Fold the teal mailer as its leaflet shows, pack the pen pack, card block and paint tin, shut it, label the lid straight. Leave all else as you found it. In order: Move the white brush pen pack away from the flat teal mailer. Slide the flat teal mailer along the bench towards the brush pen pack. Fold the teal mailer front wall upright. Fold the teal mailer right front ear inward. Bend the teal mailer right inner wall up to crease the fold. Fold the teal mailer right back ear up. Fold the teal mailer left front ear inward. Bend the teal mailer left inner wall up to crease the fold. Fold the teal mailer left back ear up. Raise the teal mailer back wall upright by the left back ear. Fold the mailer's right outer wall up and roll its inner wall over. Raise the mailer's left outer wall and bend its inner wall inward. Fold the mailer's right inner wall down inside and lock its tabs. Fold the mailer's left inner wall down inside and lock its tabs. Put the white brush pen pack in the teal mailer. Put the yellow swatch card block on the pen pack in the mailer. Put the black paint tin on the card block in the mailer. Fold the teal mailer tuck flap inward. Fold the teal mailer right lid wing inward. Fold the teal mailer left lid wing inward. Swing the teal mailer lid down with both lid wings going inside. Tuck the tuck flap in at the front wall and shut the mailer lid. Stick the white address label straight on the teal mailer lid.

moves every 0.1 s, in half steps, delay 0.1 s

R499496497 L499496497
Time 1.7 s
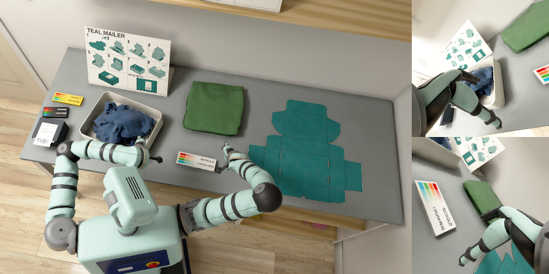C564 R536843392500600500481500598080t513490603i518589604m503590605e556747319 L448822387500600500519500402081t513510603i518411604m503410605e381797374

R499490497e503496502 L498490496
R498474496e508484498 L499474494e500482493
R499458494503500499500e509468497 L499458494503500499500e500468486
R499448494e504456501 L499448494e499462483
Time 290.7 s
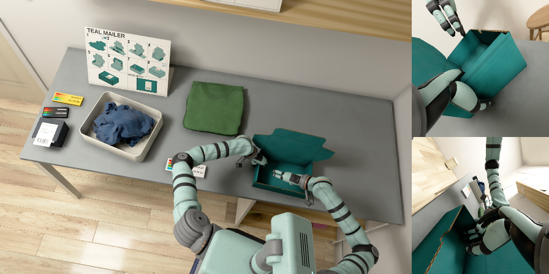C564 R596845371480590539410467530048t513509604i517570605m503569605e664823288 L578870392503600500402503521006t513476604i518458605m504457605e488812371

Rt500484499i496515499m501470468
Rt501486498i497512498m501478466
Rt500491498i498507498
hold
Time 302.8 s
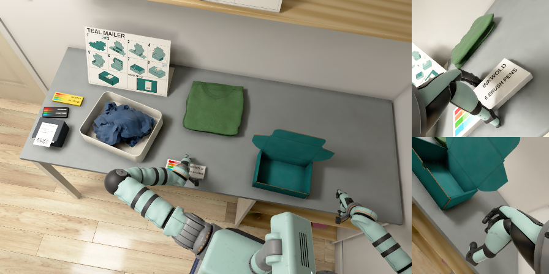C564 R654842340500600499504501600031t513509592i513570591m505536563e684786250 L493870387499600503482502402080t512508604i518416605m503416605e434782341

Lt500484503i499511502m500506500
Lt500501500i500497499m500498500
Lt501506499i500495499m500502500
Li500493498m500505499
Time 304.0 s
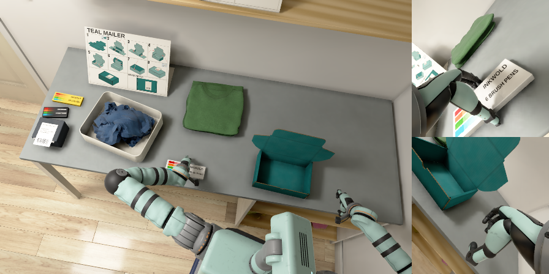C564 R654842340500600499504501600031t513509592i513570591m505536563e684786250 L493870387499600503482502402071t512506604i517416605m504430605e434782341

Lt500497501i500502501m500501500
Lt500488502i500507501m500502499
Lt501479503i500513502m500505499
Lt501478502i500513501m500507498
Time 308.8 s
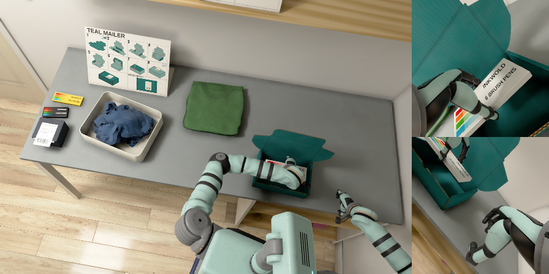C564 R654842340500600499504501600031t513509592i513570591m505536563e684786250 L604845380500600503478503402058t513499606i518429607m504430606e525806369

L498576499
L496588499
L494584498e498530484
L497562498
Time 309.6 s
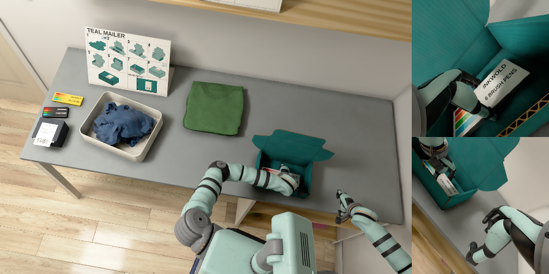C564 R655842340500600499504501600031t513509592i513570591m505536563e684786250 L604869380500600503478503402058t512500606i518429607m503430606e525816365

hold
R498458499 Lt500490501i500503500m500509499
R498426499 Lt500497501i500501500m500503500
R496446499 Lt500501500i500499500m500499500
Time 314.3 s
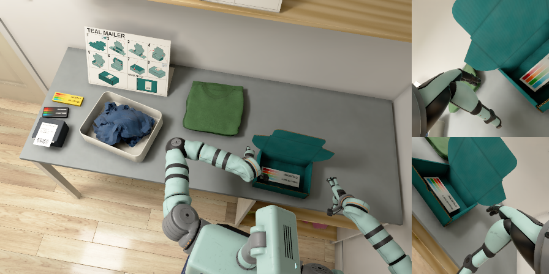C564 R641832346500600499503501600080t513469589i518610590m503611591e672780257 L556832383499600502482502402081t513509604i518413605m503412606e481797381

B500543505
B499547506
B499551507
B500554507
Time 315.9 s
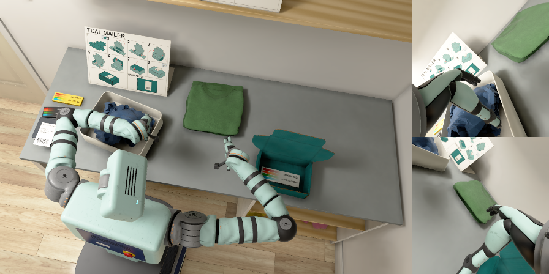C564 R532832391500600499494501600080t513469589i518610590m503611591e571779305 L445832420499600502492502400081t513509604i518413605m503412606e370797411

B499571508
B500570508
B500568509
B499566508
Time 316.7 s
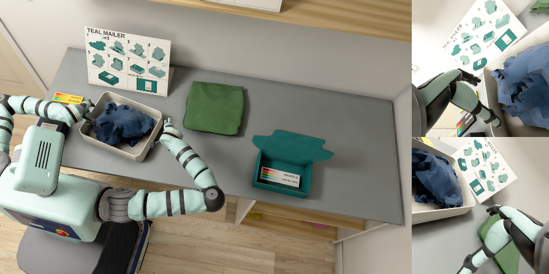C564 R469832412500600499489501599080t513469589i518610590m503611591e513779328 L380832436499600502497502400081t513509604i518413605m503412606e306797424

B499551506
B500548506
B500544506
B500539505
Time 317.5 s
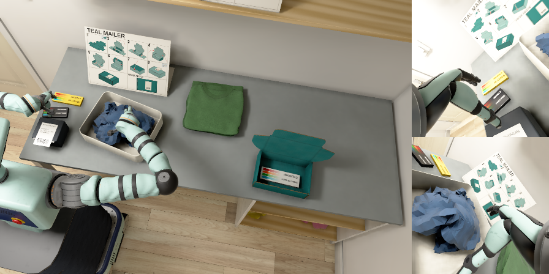C564 R427832424500600499485501599080t513469589i518610590m503611591e474779341 L337832445499600502500502400081t513509604i518413605m503412606e264797430

B500516502
B500510502
B500505501
hold
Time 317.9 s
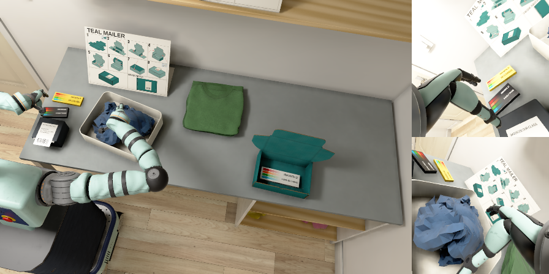C564 R419832426500600499485501599080t513469589i518610590m503611591e467779343 L329832447499600502501502400081t513509604i518413605m503412606e256797431

hold
hold
hold
hold
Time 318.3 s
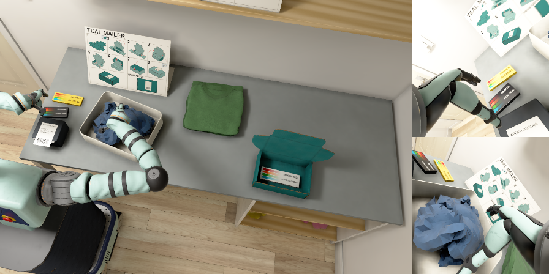C564 R419832426500600499485501599080t513469589i518610590m503611591e466779344 L330832447499600502501502400081t513509604i518413605m503412606e256797431

Rt500503503i500497503m500497503 L493530529498500499500t500497501i500502501m500502500
Rt500508507i500492507m500491507 L489562557497498498500t500495501i500504501m500504500
Rt500511509i500488509m500488509 L489578553i500504500m500504500
Rt500509507i500487509m500488509 L492582535t500495500i500503500m500504500
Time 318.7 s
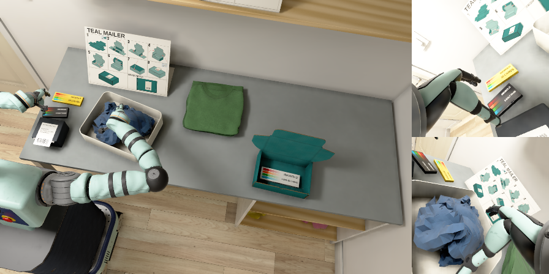C564 R419832426500600499485501599080t513472592i518607593m503608594e466780344 L329839453500600500502500400080t513507604i518415606m503414606e254804429

Rt500506504i500486508m500488508 L495584516t500499500i500499500m500500499
Rt500504502i500487507m500488506 L496578502501500498500t500492501i500503501m500503500
Rt500505502i500488504m500487503 L498548499t500499500i500501500m500502500
Rt500506503i500496502m500494501 Lt500495500i500503500
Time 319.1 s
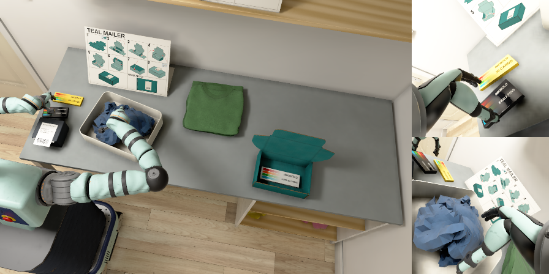C564 R419832426500600499485501599080t513481599i518591603m503592604e466779343 L328857458500600500502500400072t513502605i518417606m503417605e254815424

Rt500508504i500498501m500495500 Lt500489500i500506500m500504500
Rt500508503i500498500m500497500 Lt500503499i500499499m500501500
Rt500502500i500498500m500499500 L497498498i500498499
Rt500507501i500494501m500497500 Lt500508499
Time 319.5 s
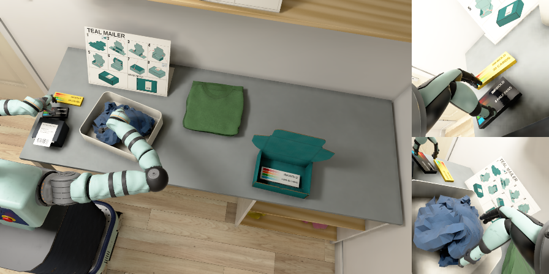C564 R419832426500600499485501599080t513490603i518585606m503584605e466779343 L328860458500600500502500400060t513494605i517423606m503420605e254816423

Rt500505501i500499500m500499500
Rt500511503i500498501
Rt500520503i500492502m500497501
Rt500499500i500501499m500501500 L498506499
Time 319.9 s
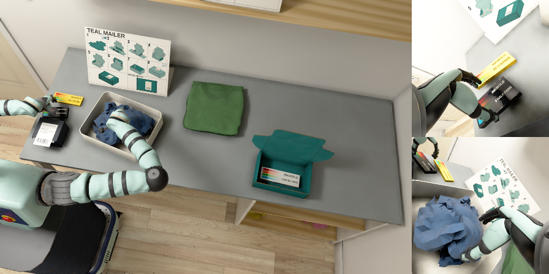C564 R419832426500600499485501599073t513496605i518582606m503582605e466779343 L328860458500600500502500400070t513502604i517419605m503420605e253816423

Rm500501500 L498532499
Rt500490498 L499548497
L499542497
Ri500501500 L497526498
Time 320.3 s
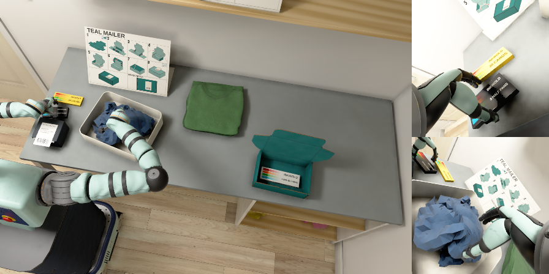C564 R419832426500600499485501599072t513497605i518582605m503582605e466779344 L328866458500600500502500400070t513502604i517419605m503420605e254819422

L497510498
hold
hold
hold
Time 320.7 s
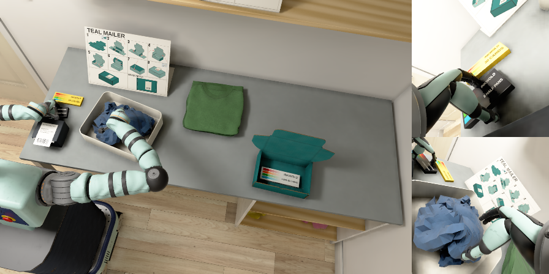C564 R419832426500600499485501599074t513496604i518583605m503583605e466779343 L328870458500600500502500400070t513502604i517419605m503420605e254821421

hold
hold
L500496500
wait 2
Lt500498500i500502500m500501500
Lt500494500i500506500m500505500
Lt500494500
Lt500494500i500506500m500505500
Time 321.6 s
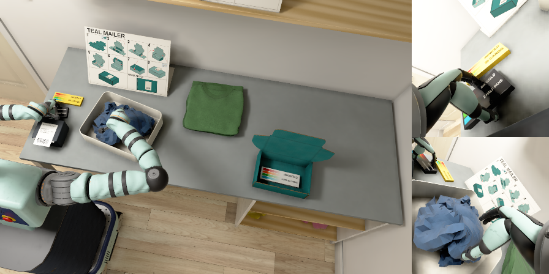C564 R419832426500600499485501599074t513496604i518583605m503583605e466779344 L328870458500600500502500400066t513500604i517422605m503421605e254821421

Lt500494500i500506500m500505500
Lt500494500i500506500m500505500
Lt500495500i500501500m500505500
L499498497t500498500i500501500m500501500
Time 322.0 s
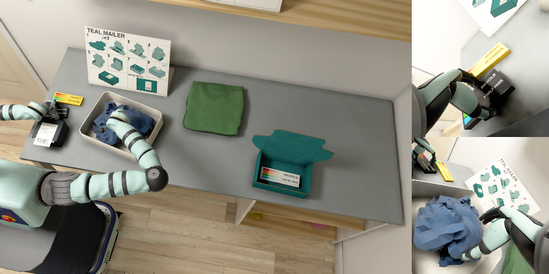C564 R419832426500600499485501599074t513496604i518583605m503583605e466779344 L328870458500600500502500400053t513494604i517428605m503428605e254821421

Lt500490500i500506500m500502500
Lt501482498i500512499m500505499
Lt501478497i500515499m500507499
hold
Lt501478497i500516499m500508499
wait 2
L498474499
R492496502 L498450499e497476512
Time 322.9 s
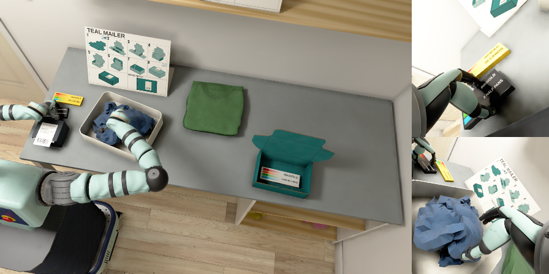C564 R419832426500600499485501599074t513496604i518583605m503583605e466779344 L328870458500600500502500400051t513492604i518429606m503428605e254821421

R463496521500504500500 L498428499e497466519
R431498543500508500500 L497414498e499462521
R416500553500510500500 L493406500500502500500
R413498553501510498500 L484404499500504500500
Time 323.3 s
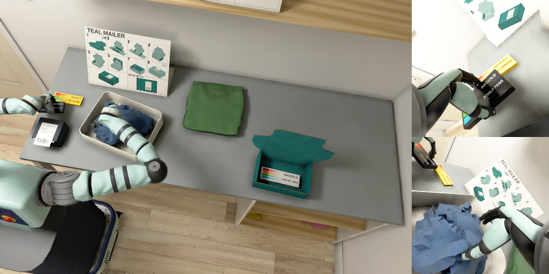C564 R409832433499600499489501599074t513496604i518583605m503583605e465786353 L328853458501600501502501400051t513492604i518429606m503428605e253814424

R414496551501510498500 L461416491499508502500
R415496550503508499500 L437430483499514502500
R413496549503508499500 L418448480500516500500
R412496550503510499500 L408464480498518499500
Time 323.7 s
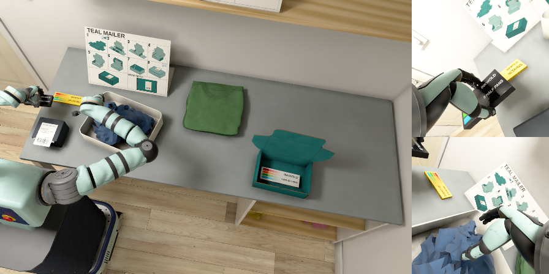C564 R391832445500600499496501600074t513496604i518583605m503583605e454794376 L318837456500600501493501400051t513492604i518429606m503428605e244804425

R414498551502510501500 L405472481498520499500
R416498553502510501500 L406472479499520502500
R418498552503510499500 L406472479499520502500t503478497i499515498
R420500550503510499500 L415474480500518500500
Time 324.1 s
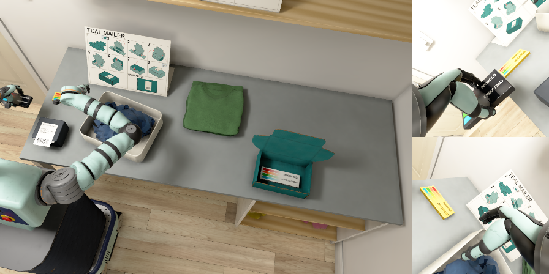C564 R371832457500600499504501600074t513496604i518583605m503583605e437797394 L297831452501600500479500402051t513492604i518429606m503428605e222795412

R420498550502510501500 L449482486500512500500
R421500551502508501500 L483490494
R422504554502508501500 L498496499
R424510551502510501500
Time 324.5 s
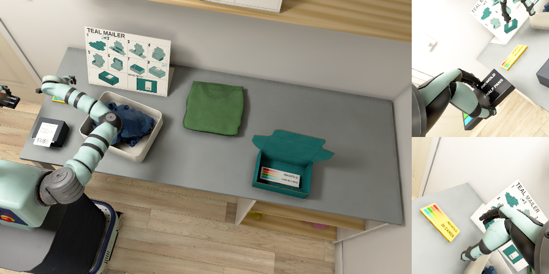C564 R353833469501600499511501599074t513496604i518583605m503583605e417796406 L287828450501600500472500404051t514492605i517429605m503429605e211786400

R436530540502508501500
R453552529503504502500
R476568515503502502500
R495578504 Lt500477497
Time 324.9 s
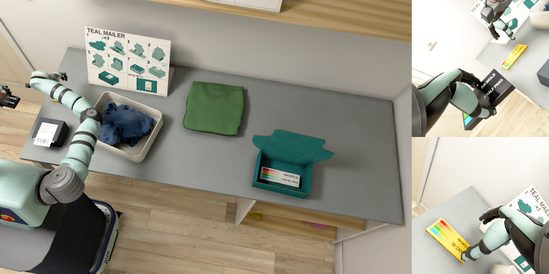C564 R339842478501600499516501599074t513496604i518583605m503583605e397798410 L287829450501600500472500404051t514492605i517429605m503429605e211786400

R503582499
R504576498
R502544497
hold
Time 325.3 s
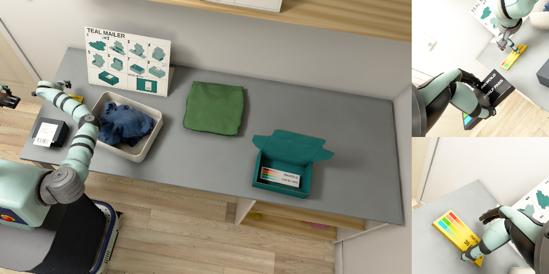C564 R339859478500600499516501599074t513496604i518583605m503583605e393806408 L288829450501600500472500404051t513492605i517429605m503429605e211786400

R502498497
hold
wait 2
R504498498 L504496498
R507498497
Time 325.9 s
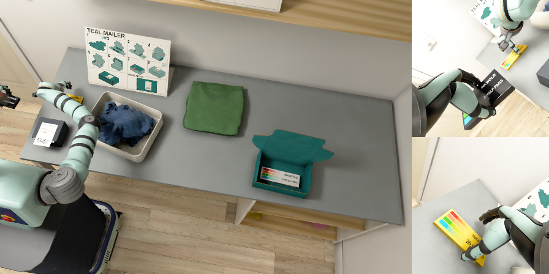C564 R339859478500600500516500599074t513496604i518583605m503583605e393807407 L287829450501600500472500404051t513492605i517429605m503429605e211786400

L504496498
R504496498
hold
hold
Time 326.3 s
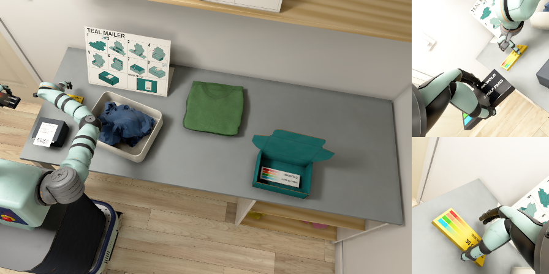C564 R340860478500600500516500599074t513496604i518583605m503583605e394808407 L288829450501600500472500404051t513492605i517429605m503429605e211787400

R499528497t500504500i500497500m500497500
R497556498t500505500i500495500m500495500e476516494
R497546498t500505500i500495500m500495500
R499526497t500505500i500495500m500495500
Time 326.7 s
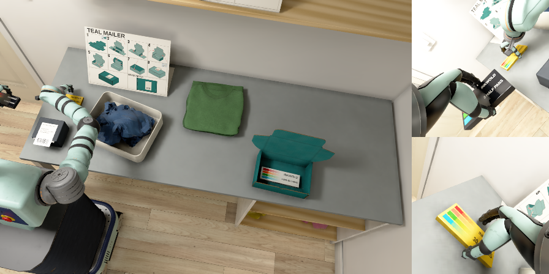C564 R339868478500600500516500599066t513500605i518579605m503579605e392810406 L288829450501600500472500404051t513492605i517429605m503429605e211787400

R502510497t500505500i500495500m500495500
Rt500505500i500495500m500495500
R502496497t500505500i500495500m500495500
Rt500505500i500495500m500495500
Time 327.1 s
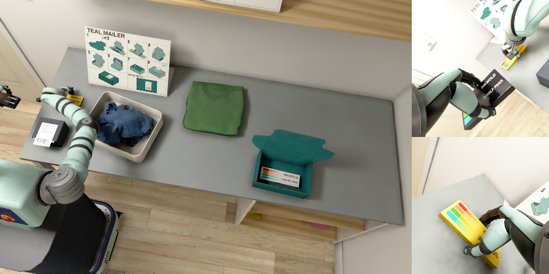C564 R339870478500600500516500599055t513505605i518573605m503573605e390811406 L288829450501600500472500404051t513492605i517429605m503429605e211787400

Rt500504500i500495500m500495500
Rt500504500i501500500m500495500
Rt500503500i500498500m500499500
Rt500511499i500493499m500498499
R502492497t501519498i499488499m500495499
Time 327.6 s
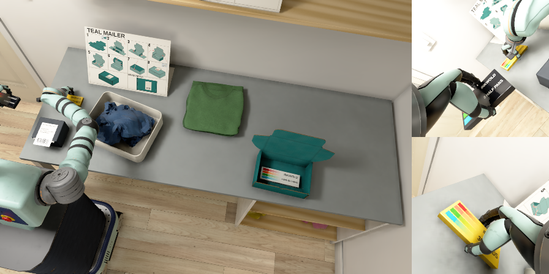C564 R339870478500600500516500599049t513508605i518570605m504570605e390811406 L288829450501600500472500404051t513492605i517429605m503429605e211787400

R502474497t501521497i499487499m500493499
R501452498t501522496i499485498m500492498
R501430498i500485498m500491499
R502416497
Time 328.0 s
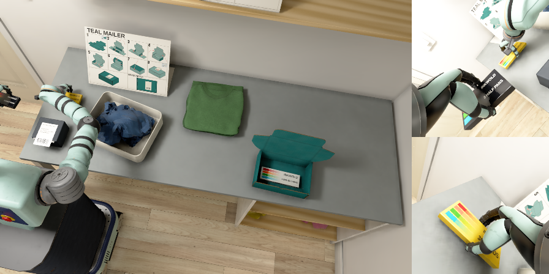C564 R339863478500600500516500599046t513510604i517569605m503569605e392809406 L288829450501600500472500404051t513492605i517429605m503429605e211787400

R502406497
R504402493e515454514
R514406483e527456510
R527414470e543466504
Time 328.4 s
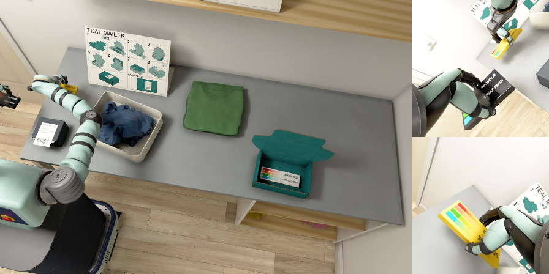C564 R340843477500600500516500599046t513510604i518569605m503569606e396801409 L288829450501600500472500404051t513492605i517429605m503429605e211787400

R545436453500496500500
R559460438498494499500
R566478431498494499500
R567490429498494499500
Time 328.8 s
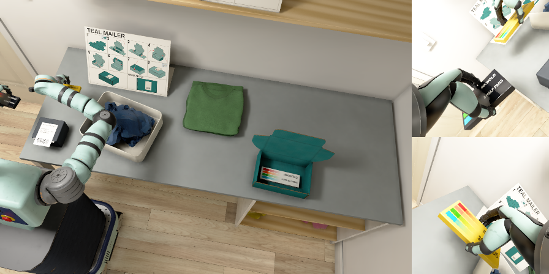C564 R350831467500600501513499599046t513510604i518569605m503569606e411796408 L288829450501600500472500404051t513492605i517429605m503429605e211787400

R569494428498494499500
R567496427497494501500
R566496428496494499500
R563498433497494498500
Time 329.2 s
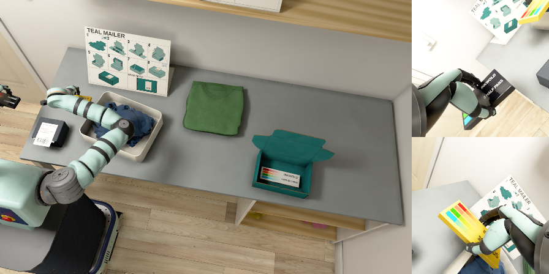C564 R365831451500600501508499600046t513510604i518569605m503569606e430797399 L288829450501600500472500404051t513492605i517429605m503429605e211787400

R540498457
R515498484
hold
hold
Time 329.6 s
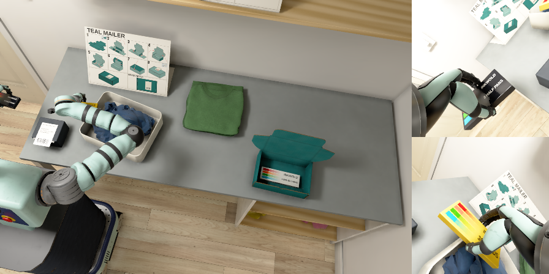C564 R372830444500600500506499600046t513510604i518569605m503569606e439796392 L288829450501600500472500404051t513492605i517429605m503429605e211787400

hold
L501494496502500501500
B500499500
L502496497 B500496500
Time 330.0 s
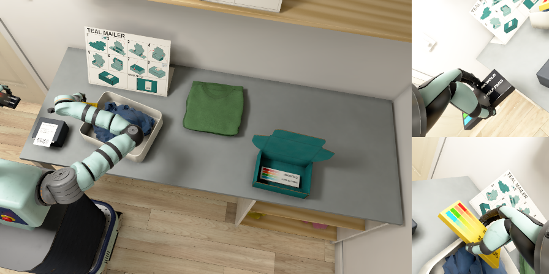C564 R372831444501600500506500600046t513510604i518569605m503569606e439796392 L288829450500600500472500404051t513492605i517429605m503429605e211787400

B500490499
B500485498
B500480498
B499475498
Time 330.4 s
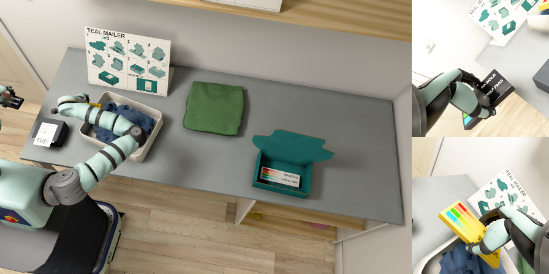C564 R377831443501600500506500600046t513510604i518569605m503569606e444796391 L293829449500600500471500404051t513492605i517429605m503429605e216787400

Rt502521497 B499471497
B499466496
B499461496
B500457496
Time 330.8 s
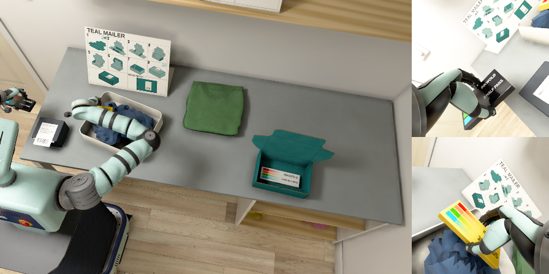C564 R391831439501600500507500600046t513509604i518568605m503569606e457796387 L308829446500600500470500405051t513492605i517429605m503429605e229787398

B500453495
B499449495
B498445495
B498442494
